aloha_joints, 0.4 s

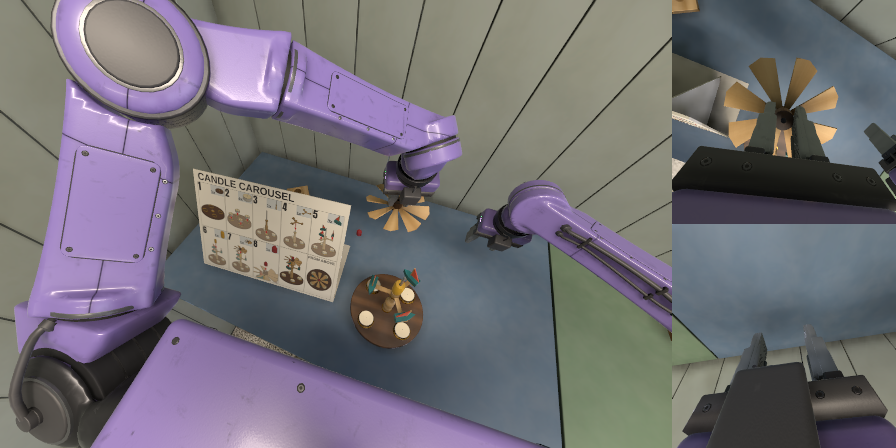R joints 76 59 98 111 -82 -97 -92, 525 -240 172, 26 -2 -96, 10 100 0, 49. L joints 134 3 52 95 100 69 66, 507 -11 275, 29 6 -96, 22 -98 0, 23. Torso joints 826. Base. Head 17 56. Camera 118 20 710, 54 16 -83, 29 -96 0
[2.345, 0.058, 0.904, 1.656, 1.745, 1.209, 1.152, 0.24, 1.324, 1.028, 1.716, 1.939, -1.425, -1.693, -1.606, 0.52, 0.826, 0.000, 0.000, 0.000, 0.296, 0.977]

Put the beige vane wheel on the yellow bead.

[2.495, 0.127, 1.070, 1.987, 1.758, 1.162, 1.176, 0.18, 1.323, 1.028, 1.716, 1.940, -1.426, -1.693, -1.605, 0.52, 0.827, 0.000, 0.000, 0.000, 0.297, 0.977]
